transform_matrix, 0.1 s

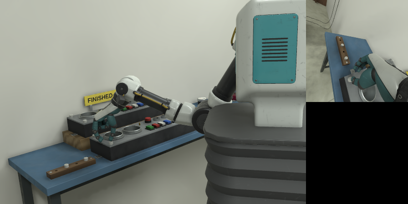R 560 -246 86, 0 0 -100, 98 18 0, 22, tips 16 29 124, 24 65 125, 6 66 125, -10 40 66, -22 39 60. Base. Camera 35 927 535, 26 -93 -24, -96 -26 -6
matrix: -0.176 0.984 0.004 0.560 0.984 0.176 0.002 -0.246 0.001 0.005 -1.000 0.086; gripper: 0.022; thumb: 0.016 0.029 0.124; index: 0.024 0.065 0.125; middle: 0.006 0.066 0.125; ring: -0.010 0.040 0.066; little: -0.022 0.039 0.060
base: 0.000 0.000 0.000

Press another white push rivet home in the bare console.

matrix: -0.177 0.984 0.006 0.560 0.984 0.177 0.003 -0.245 0.002 0.006 -1.000 0.085; gripper: 0.023; thumb: 0.014 0.028 0.125; middle: 0.006 0.067 0.125; little: -0.021 0.039 0.060
